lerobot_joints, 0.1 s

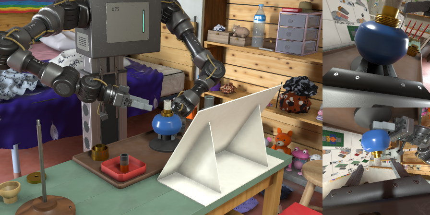R joints 68 59 -100 112 3 5 -120, 535 -164 166, 44 85 -30, -90 43 -10, 76. L joints 47 14 -105 83 37 -19 -127, 563 -94 42, 69 -71 -14, -71 -70 0, 36. Torso joints 715. Camera 1628 -883 592, -77 55 -32, 58 82 2
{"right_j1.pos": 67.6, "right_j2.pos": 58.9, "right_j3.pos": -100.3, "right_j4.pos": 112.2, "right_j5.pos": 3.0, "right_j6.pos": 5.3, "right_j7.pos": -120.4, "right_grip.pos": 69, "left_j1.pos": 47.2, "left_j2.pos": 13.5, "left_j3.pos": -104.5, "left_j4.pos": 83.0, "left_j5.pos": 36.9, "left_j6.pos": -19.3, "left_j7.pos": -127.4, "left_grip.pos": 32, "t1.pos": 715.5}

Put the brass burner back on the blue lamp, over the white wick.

{"right_j1.pos": 78.8, "right_j2.pos": 59.4, "right_j3.pos": -104.9, "right_j4.pos": 109.5, "right_j5.pos": -12.5, "right_j6.pos": 10.5, "right_j7.pos": -123.2, "right_grip.pos": 69, "left_j1.pos": 47.8, "left_j2.pos": 13.8, "left_j3.pos": -104.4, "left_j4.pos": 83.7, "left_j5.pos": 35.6, "left_j6.pos": -20.4, "left_j7.pos": -126.8, "left_grip.pos": 20, "t1.pos": 714.5}
